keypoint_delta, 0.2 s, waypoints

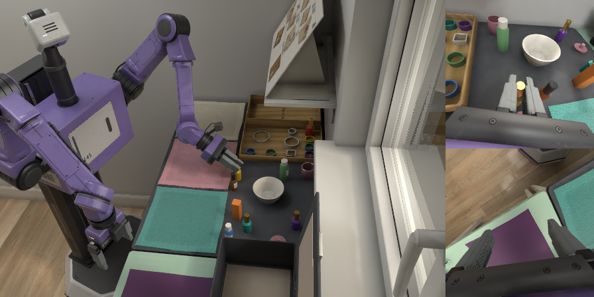R -355 940 689, 0 100 0, 49 0 87, 94. L -19 1004 1061, 77 53 -35, -41 0 -91, 15. Base. Camera 1829, -5 66 75, 100 7 0

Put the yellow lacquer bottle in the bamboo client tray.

R500500500 L501487500501500504497500496 B500500500
